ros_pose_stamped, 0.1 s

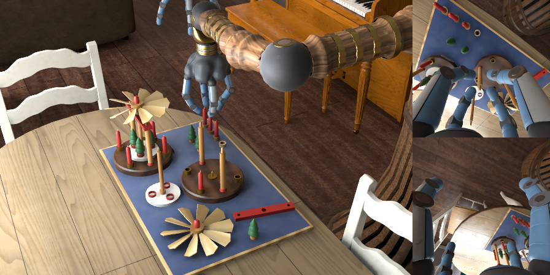R 685 -493 310, 0 0 -100, 0 100 0, 195, tips 0 -110 179, 109 0 179, 0 109 179, -109 0 179. L 653 -11 223, 0 0 -100, -99 -15 0, 40, tips 0 30 179, 30 0 179, 0 -30 179, -30 0 179. Camera 734 1381 1055, -4 -83 -56, -100 7 -3
right_pose: {position: {x: 0.6845, y: -0.4929, z: 0.3098}, orientation: {x: 0.000, y: -1.000, z: 0.000, w: 0.001}}
right_gripper: {position: 0.1954}
right_thumb: {thumb_x: 0.0000, thumb_y: -0.1096, thumb_z: 0.1789}
right_index: {index_x: 0.1094, index_y: 0.0000, index_z: 0.1790}
right_middle: {middle_x: 0.0000, middle_y: 0.1094, middle_z: 0.1790}
right_ring: {ring_x: -0.1094, ring_y: 0.0000, ring_z: 0.1790}
left_pose: {position: {x: 0.6535, y: -0.0110, z: 0.2235}, orientation: {x: -0.760, y: 0.650, z: 0.000, w: 0.002}}
left_gripper: {position: 0.0400}
left_thumb: {thumb_x: 0.0000, thumb_y: 0.0299, thumb_z: 0.1790}
left_index: {index_x: 0.0295, index_y: 0.0000, index_z: 0.1788}
left_middle: {middle_x: 0.0003, middle_y: -0.0297, middle_z: 0.1791}
left_ring: {ring_x: -0.0298, ring_y: 0.0004, ring_z: 0.1791}

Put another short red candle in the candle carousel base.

right_pose: {position: {x: 0.6844, y: -0.4930, z: 0.3099}, orientation: {x: 0.000, y: -1.000, z: 0.000, w: 0.000}}
left_pose: {position: {x: 0.6435, y: -0.0537, z: 0.2066}, orientation: {x: -0.706, y: 0.708, z: 0.001, w: 0.002}}
left_gripper: {position: 0.0408}
left_thumb: {thumb_x: 0.0000, thumb_y: 0.0302, thumb_z: 0.1789}
left_index: {index_x: 0.0296, index_y: 0.0001, index_z: 0.1789}
left_middle: {middle_x: 0.0003, middle_y: -0.0304, middle_z: 0.1792}
left_ring: {ring_x: -0.0307, ring_y: 0.0004, ring_z: 0.1792}
